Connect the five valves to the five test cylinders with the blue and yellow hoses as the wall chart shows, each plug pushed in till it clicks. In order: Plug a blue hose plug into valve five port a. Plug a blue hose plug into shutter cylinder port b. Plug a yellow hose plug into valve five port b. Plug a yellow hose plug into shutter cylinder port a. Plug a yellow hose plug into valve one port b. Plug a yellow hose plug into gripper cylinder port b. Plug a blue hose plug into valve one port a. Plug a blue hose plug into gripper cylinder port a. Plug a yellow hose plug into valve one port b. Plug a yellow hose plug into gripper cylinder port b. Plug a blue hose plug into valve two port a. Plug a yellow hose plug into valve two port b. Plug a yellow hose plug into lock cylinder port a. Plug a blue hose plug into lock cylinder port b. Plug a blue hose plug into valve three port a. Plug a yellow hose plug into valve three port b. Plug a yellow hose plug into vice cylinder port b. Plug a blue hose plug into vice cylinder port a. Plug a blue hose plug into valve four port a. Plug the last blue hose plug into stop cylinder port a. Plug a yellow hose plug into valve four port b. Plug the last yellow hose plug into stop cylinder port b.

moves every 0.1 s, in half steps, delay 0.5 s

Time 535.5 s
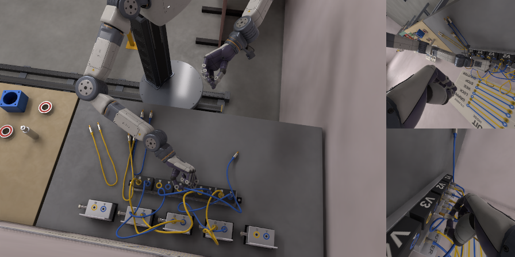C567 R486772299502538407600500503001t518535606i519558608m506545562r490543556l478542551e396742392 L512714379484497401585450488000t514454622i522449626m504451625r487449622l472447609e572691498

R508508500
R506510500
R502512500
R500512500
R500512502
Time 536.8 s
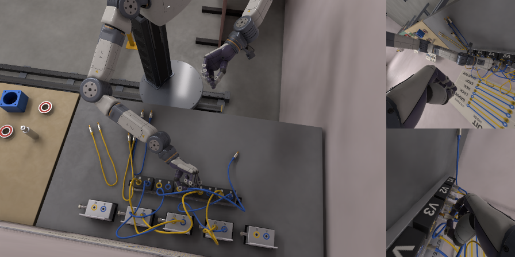C567 R489777299503537407600500503001t518536606i518558608m506545562r490543556l478542551e399745392 L512714379484497401585450487000t514454622i522449626m504451625r487449622l472447609e572691498

R496522498t503517490i504483489
R496524500t503519489i504482488
R494528498t504520488i504481487
R494532498
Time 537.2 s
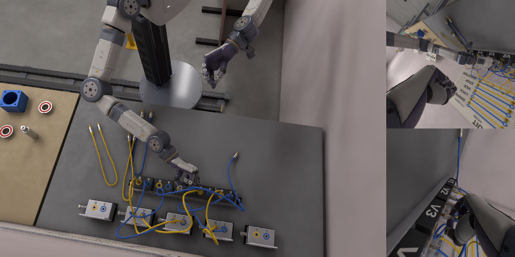C567 R489778300503537407600500503001t518536606i518558608m506545562r490543556l478542551e399746393 L512713380484497401585450488000t514454622i522449626m504451625r487449622l472447609e572691498

R494534498
R496532500
R494532500
hold
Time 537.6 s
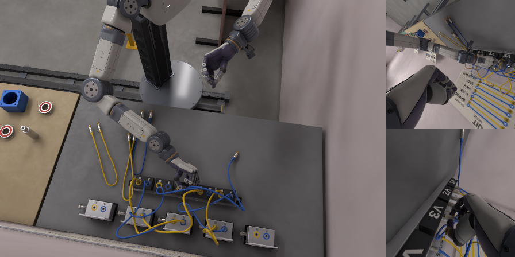C567 R488779300504537407600499504000t517536606i518558608m506545562r490543556l478542551e400748393 L512713380484496401585450488000t514454622i522449626m504451625r487449622l472447609e572691498

R494530498
hold
hold
R498516500
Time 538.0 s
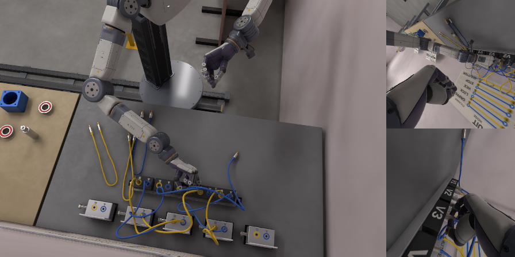C567 R488780300504536407600499504000t516537605i518559608m506545562r490543556l478542551e400749394 L512713380484496401585450488000t514454622i522449626m504451625r487449622l472447609e572691498

R500504500t504515491i503484490
R500500500t501505497i501494497
Rt499499500i499501500
Rt499497501i499503500
Rt499495501i499505500
Rt501494500i499505499m500499505r500500503l501498502
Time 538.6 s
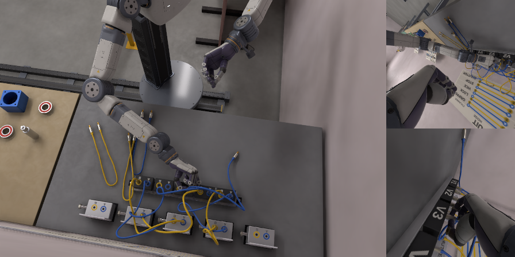C567 R488781300504537407600499503000t515537605i518559608m506545562r490543556l478542551e400749394 L512713380484496401585450488000t514454622i522449626m504451625r487449622l472447609e572691498

Rt502496500i500504499m500499506r500499504l500499503
Ri500501500m500500507r500498507l501498506
R500498504t501494500i500505500m500500506r500499504
R501492514t499485505i498516505m500500505r500501503l500500503
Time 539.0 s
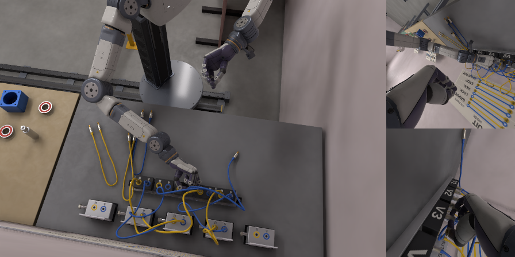C567 R488781300503538407600500503003t515535606i518561609m506545562r490543556l478542551e399748393 L512714380484497401585450488000t514454622i522449626m504451625r487449622l472447609e572691498

R500486528t498482513i497524516r500500502l500500502
R499476544t498477516i498524516m500500502r500500502
R500464558t502481512
R500452568t502488505i501506502r500499501l501500501
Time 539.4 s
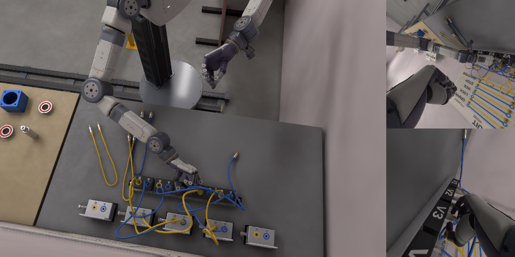C567 R488781300503538407600500503010t517529606i518565608m506544569r490541561l478540555e399748393 L512714379484497401585450487000t514454622i522449626m504451625r487449622l472447609e572691498

R503444574t499496501
R505440578t498499500r500499501
R507438578
R507438576
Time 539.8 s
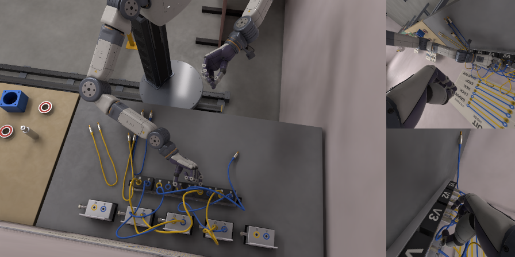C567 R488778305503538407600500503043t515509619i514591624m506544574r490541564l478539558e396748395 L512714379484497401585450487000t514454622i522449626m504451625r487449622l472447609e572691498

R509438574
R508446566
R508454558
R507462548
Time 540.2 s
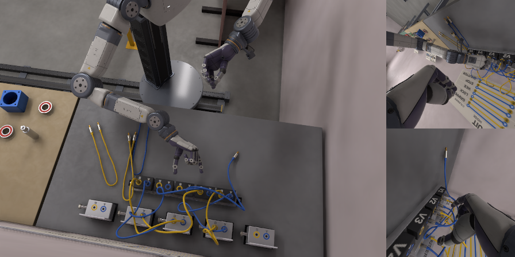C567 R489767320503537407600500503058t515498625i515597625m506544574r490540566l479539559e388745397 L512714379484497401585450487000t514454622i522449626m504451625r487449622l472447609e572691498

R507466542
R506474530
R503480522
R503490512
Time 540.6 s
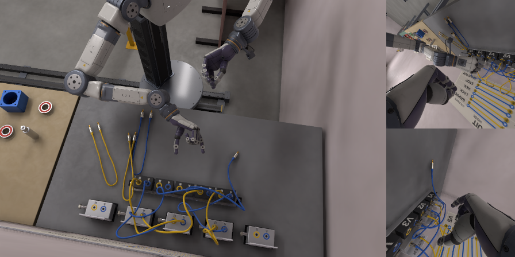C567 R490755335503537407600500503058t515497624i515597626m506544574r490540566l479539559e385741397 L512714379484497401585450487000t514454622i522449626m504451625r487449622l472447609e572691498

R500498504
hold
hold
hold
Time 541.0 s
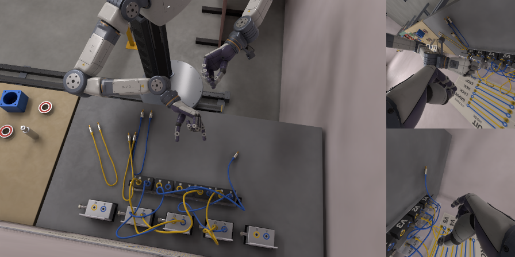C567 R491748344503537407600500503058t515497624i515597626m506544574r490540566l479539559e385739396 L512714379484497401585450488000t514454622i522449626m504451625r487449622l472447609e572691498

B494496500
B483489500
B470481500
B458473500
